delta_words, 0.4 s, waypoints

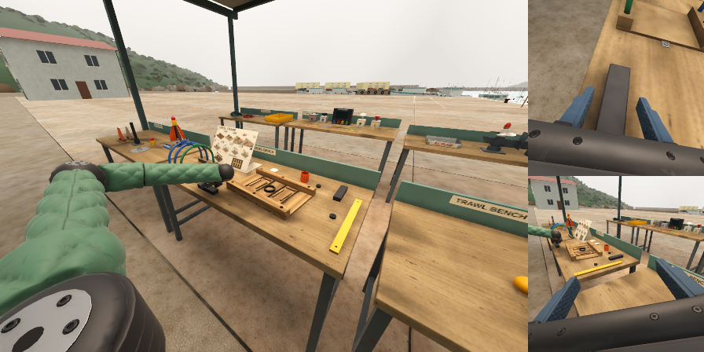R 679 189 56, -32 7 95, 91 -26 32, 110. L -326 499 889, -65 59 49, 60 0 80, 62. Base. Head 37 26. Camera 543, 0 45 89, 100 0 0

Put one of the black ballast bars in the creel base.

R right 0 tipaway 0 L left 5 down 16 away 4 tipaway 0 B500500500
